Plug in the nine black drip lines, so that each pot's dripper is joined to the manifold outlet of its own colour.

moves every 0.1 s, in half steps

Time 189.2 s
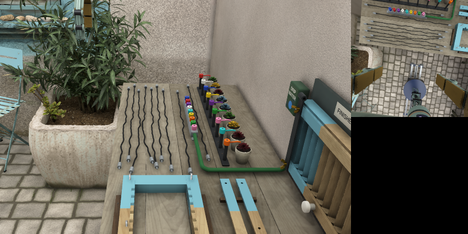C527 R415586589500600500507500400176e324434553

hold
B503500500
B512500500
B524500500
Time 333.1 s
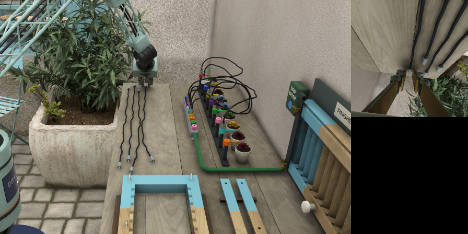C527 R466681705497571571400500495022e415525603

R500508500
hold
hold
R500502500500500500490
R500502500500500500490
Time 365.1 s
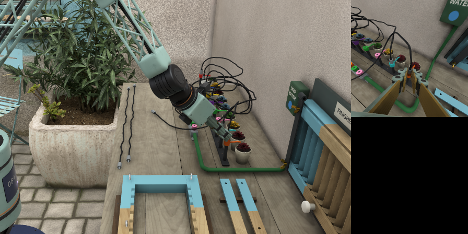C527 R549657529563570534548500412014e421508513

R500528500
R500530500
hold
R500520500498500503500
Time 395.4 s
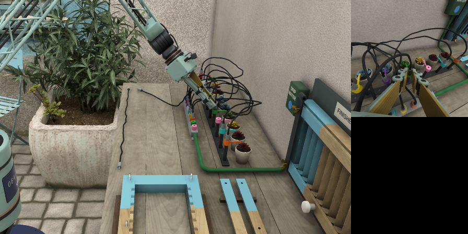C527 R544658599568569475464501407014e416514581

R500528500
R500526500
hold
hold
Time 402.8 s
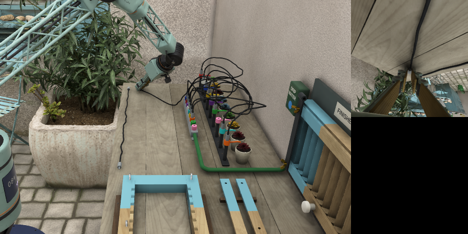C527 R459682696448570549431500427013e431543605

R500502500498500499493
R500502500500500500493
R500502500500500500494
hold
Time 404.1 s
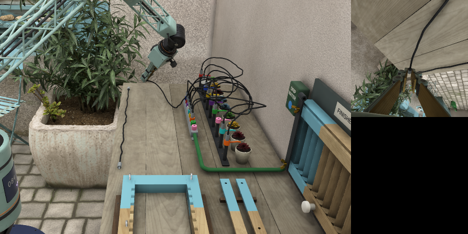C527 R468665692458580543447516417012e424533601

R587412463494460447500
R596414460491462447500
R600416458485466448500
R603418455481468447500
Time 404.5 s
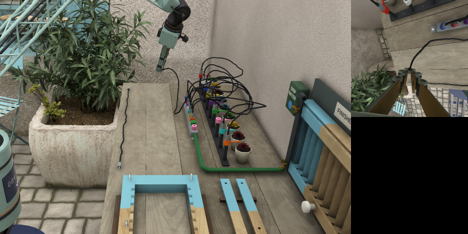C527 R488647683480594528479524405012e417523597

R602416452479472446500
R601416451478474448500
R597414449476476451500
R596412448473478452500
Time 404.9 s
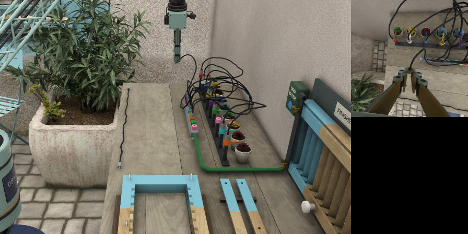C527 R509629673508599513505512401012e410516595

R587408446473482452500
R579400443473484452500
R571396437472488453500
R560396432473492454500
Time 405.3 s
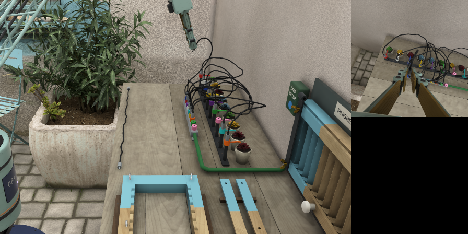C527 R525609660537593498517491402012e402509592

R542406427476498458500
R520420419479504463500
R496456419480506473500
R475496421479504481500
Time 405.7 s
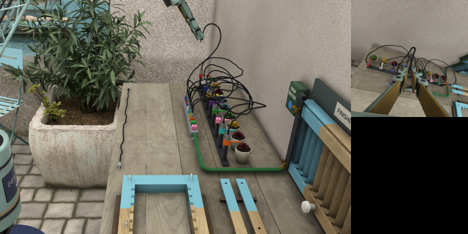C527 R527595644557581486513475404012e391499585

R457544426477504484500
R444576426478506487500
R441600434482506487500
R442608437486504488500
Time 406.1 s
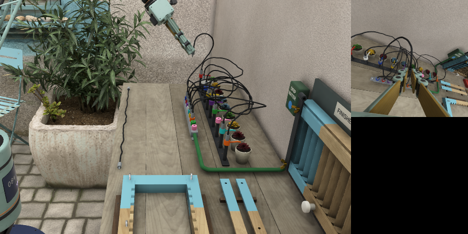C527 R517611629566571475507462408012e383494583

R444614441492504490500
R448616442501506491500
R455616442509506494500
R461612441515508496500
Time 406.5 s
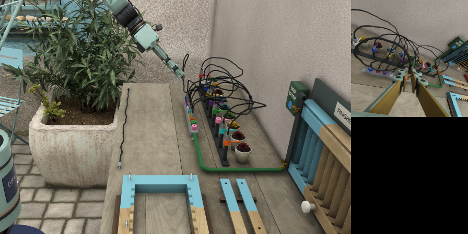C527 R506635617571565475501463407012e383495584

R473606437521512498500
R484600435527516500500
R507594431532520500500
R527582426537526499500
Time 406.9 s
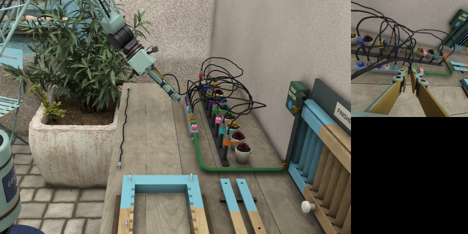C527 R505656603571568480488483402012e392499583

R550566430534526500500
R564546440528522498500
R567528457517516497500
R556512473508510496500
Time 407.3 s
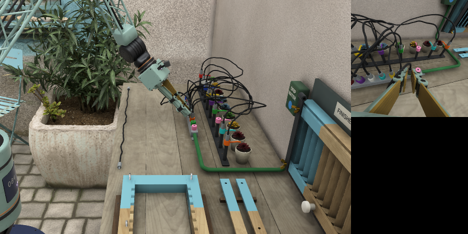C527 R518665591569571482474501403012e405504577

R538502488
R515498496500502497500
R504498501
hold
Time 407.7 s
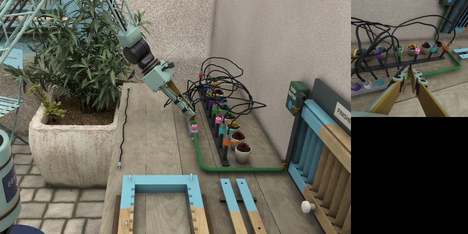C527 R521665590569570481472502404012e408506577

hold
hold
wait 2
R500502500
R497508500
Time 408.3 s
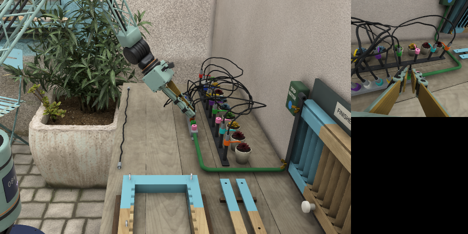C527 R521666591569570481472501404012e408506577

R497510500
R500510500
R500512500
R500516500
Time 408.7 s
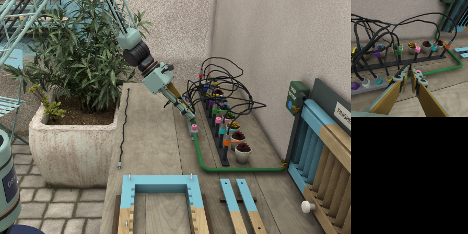C527 R521668591569570481473501404012e409508578

R500518500
R500520500
R500524500
R500526500
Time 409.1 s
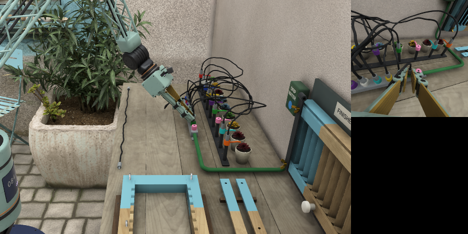C527 R521671590570569481472502404012e411510579

R500522500
hold
R500518500502500504500
hold
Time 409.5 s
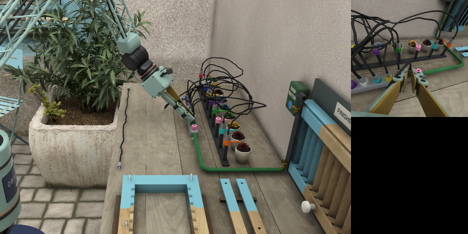C527 R521671590571568481473502404012e412510580

hold
R500508500
R500498500
R500496500
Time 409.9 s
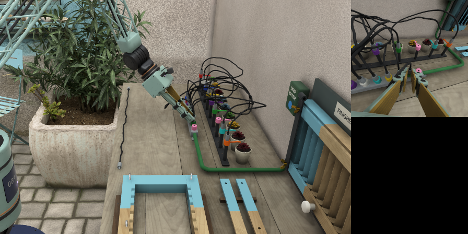C527 R521671590569569481472501404012e411510579

hold
hold
R499498502500500500511
hold
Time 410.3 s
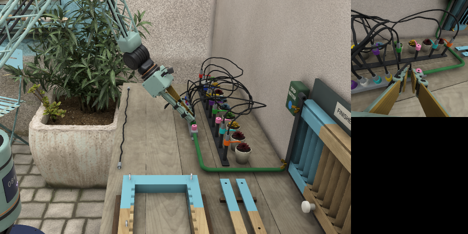C527 R521671590570569482473502404017e411510579

R499498502500500500500
hold
hold
hold
R485494504500498500500
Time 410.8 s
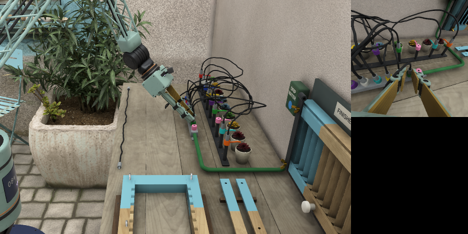C527 R521671591570569481472502404023e411509579

R465484505
R435472506499496502500
R411464501497492505500
R391456484487486508500
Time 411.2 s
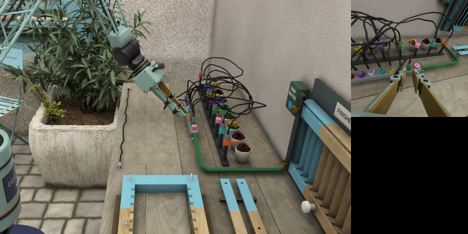C527 R509666592570570483476501403024e402503578

R385454468476480510500
R396464453461474514500
R408472440450470519500
R428486432445470522500
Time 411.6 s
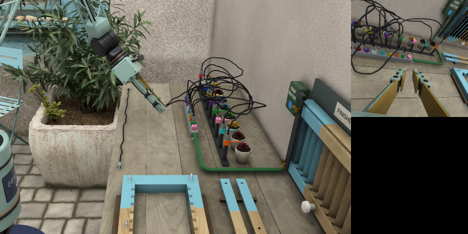C527 R487657583568570479496475403024e385492572

R441494427446472525500
R454506426446472528500
R460508425448474529500
R463510427448476532500
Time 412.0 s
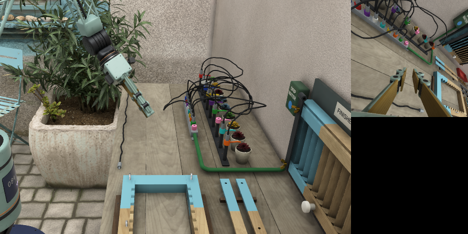C527 R476657568561572467524444421024e381489569

R467510428450476533500
R471508430451476534500
R472504429455476537500
R472498429458478539500
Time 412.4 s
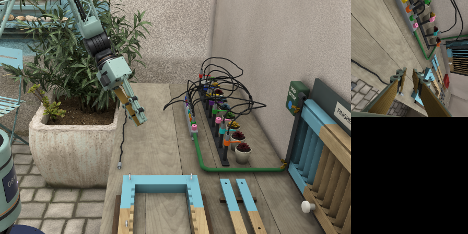C527 R469658553552572454552431450024e383490567

R473492427460478540500
R473486427463480542500
R473482424464480543500
R469482422469482544500
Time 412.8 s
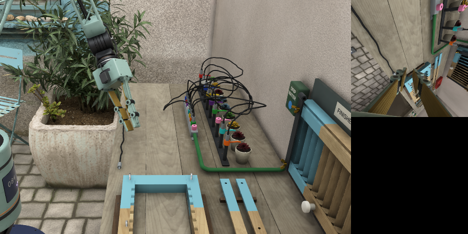C527 R463656538539572443578441478024e383489562

R467488418471482548500
R470508420474484550532
R476540437476486554500
R484566457479486554500
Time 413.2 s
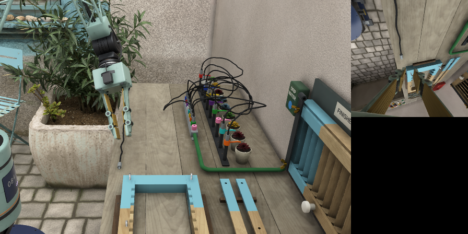C527 R457657523521573435596471498037e390490558

R490580473484488547500
R495574487489492536500
R498558496494496523500
R498536499498498510500
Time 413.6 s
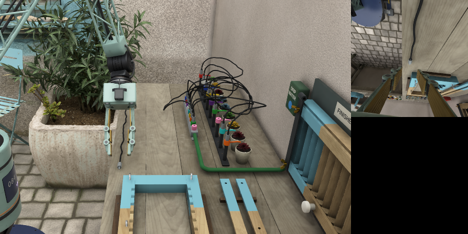C527 R455672519505571430600498506056e409503563

R498516499
hold
hold
hold
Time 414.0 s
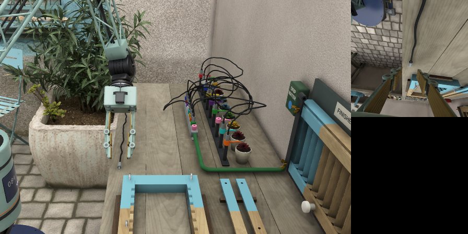C527 R455674519505571429600500507056e411504564

hold
R500502500500500500467
R500504500
R500508500
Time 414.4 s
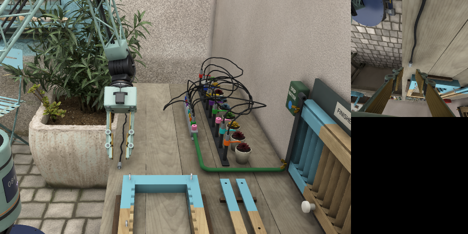C527 R455675519505571429600500507038e411505564

R500512500
R500518500
R500520500
R500518500
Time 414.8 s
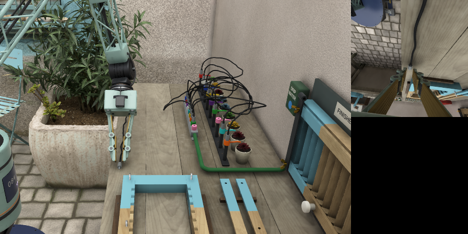C527 R455679519505571429600500506023e414507565

R500516500
R500514500
R500512500
R500510500
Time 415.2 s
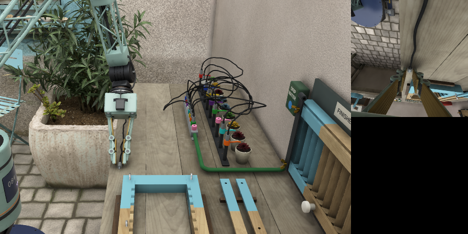C527 R455681519505571429600500507023e417509566

R500508500
R500506500
R500502500500500500490
R500502500500500500490
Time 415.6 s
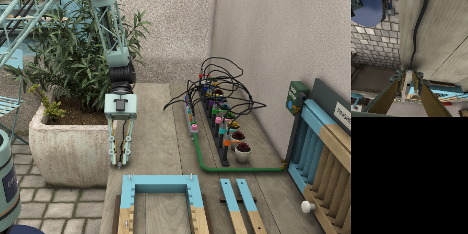C527 R455682519505570429600500507021e418510566

R500502500500500500490
R500502500502500501485
hold
hold
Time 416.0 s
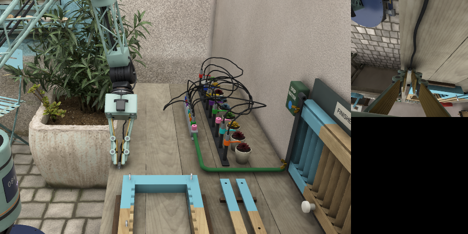C527 R455682519504571429600500506014e418510566

hold
hold
R502486501502500497500
R502468504503504492500
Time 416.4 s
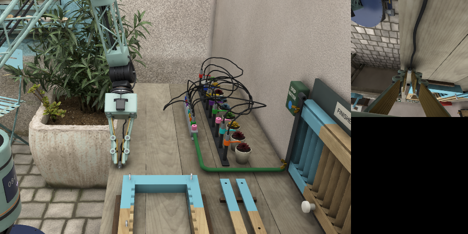C527 R456680519505571430600499506014e417509566

R503446510504514483500
R507434517504526476500
R514422529507542469500
R522418542511552464500
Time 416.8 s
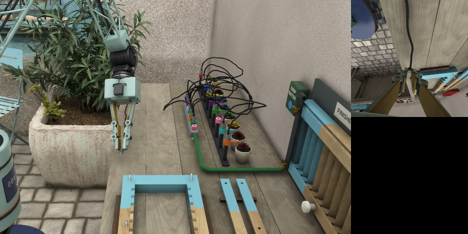C527 R458666524504574432596479483014e405500562

R528418554513556460500
R533422565514558459500
R541426573516556457500
R547428579516556457500
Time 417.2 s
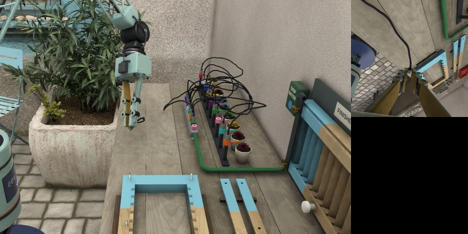C527 R465649538501580440571457444014e393493559

R553430584517556455500
R559432586517554455500
R567436586519552455500
R573438583519554455500
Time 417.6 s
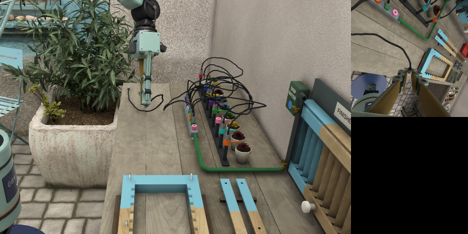C527 R478635555505586449527450418014e388490560

R581440572518554454500
R589442561518554454500
R596448541518554454500
R605456525518556457500
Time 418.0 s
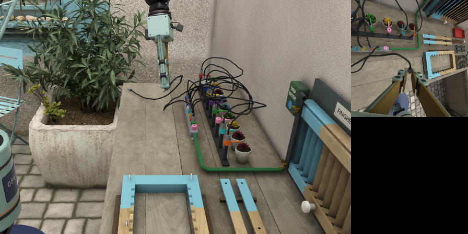C527 R496622566513589456477460412014e390491561

R612474508517558458500
R615492500514558459500
R611522502510550458500
R602548511503538458500
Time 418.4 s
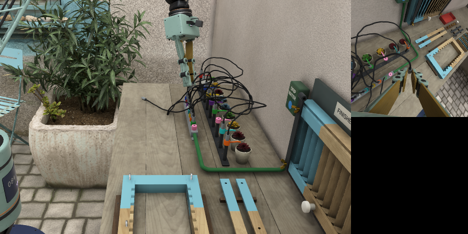C527 R519623567519589458435479427014e401498562

R581564520493512458500
R556564528486486458500
R543560530486470458500
R535554530493464468500
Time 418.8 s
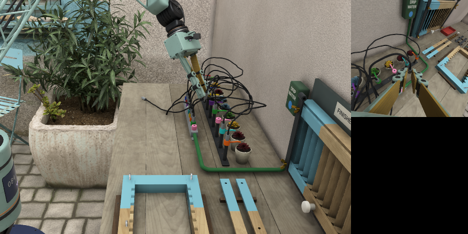C527 R531635572545576453437490423014e406503570

R529550525501462478500
R527546521503462482500
R532552520505464486500
R542564520509466491500
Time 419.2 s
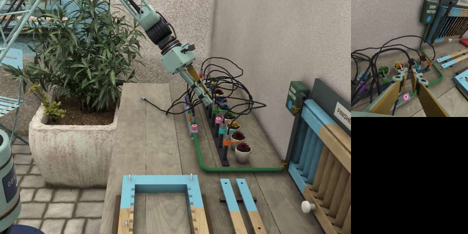C527 R538645576564570467457497410014e407503570

R545562512510476497500
R539544500
R526524498
R514510498
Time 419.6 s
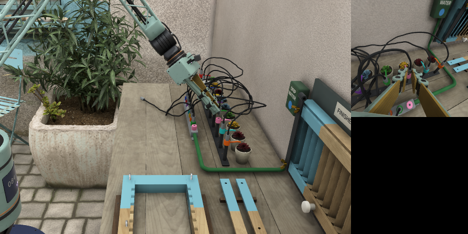C527 R545653577566571475464501407014e414508568

hold
hold
hold
hold
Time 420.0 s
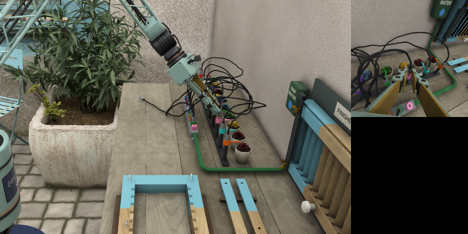C527 R546653577566570475464501407014e414508568

hold
hold
hold
hold
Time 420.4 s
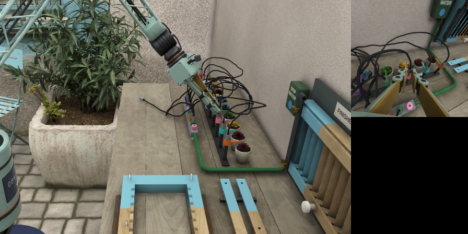C527 R546653577566571475464501407014e414508568

hold
hold
hold
R499506502
